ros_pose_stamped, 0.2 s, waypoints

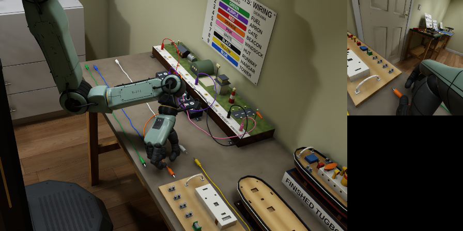R 373 -361 25, 15 -37 -92, -92 -40 1, 11, tips 22 35 129, 24 78 130, 8 53 90, -13 49 79. Base. Camera -91 -1141 916, 41 69 -60, 89 -44 10
pose: {position: {x: 0.3733, y: -0.3611, z: 0.0252}, orientation: {x: 0.821, y: -0.534, z: 0.166, w: 0.116}}
gripper: {position: 0.0110}
thumb: {thumb_x: 0.0223, thumb_y: 0.0353, thumb_z: 0.1287}
index: {index_x: 0.0237, index_y: 0.0778, index_z: 0.1303}
middle: {middle_x: 0.0077, middle_y: 0.0529, middle_z: 0.0898}
ring: {ring_x: -0.0132, ring_y: 0.0487, ring_z: 0.0793}
base: {forward: 0.0000, left: 0.0000, turn_left: 0.000}

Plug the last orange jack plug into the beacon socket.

pose: {position: {x: 0.3738, y: -0.3624, z: 0.0242}, orientation: {x: 0.824, y: -0.530, z: 0.164, w: 0.116}}
gripper: {position: 0.0108}
thumb: {thumb_x: 0.0229, thumb_y: 0.0346, thumb_z: 0.1289}
index: {index_x: 0.0237, index_y: 0.0775, index_z: 0.1302}
middle: {middle_x: 0.0077, middle_y: 0.0529, middle_z: 0.0900}
ring: {ring_x: -0.0133, ring_y: 0.0483, ring_z: 0.0785}
base: {forward: 0.0001, left: 0.0000, turn_left: 0.000}
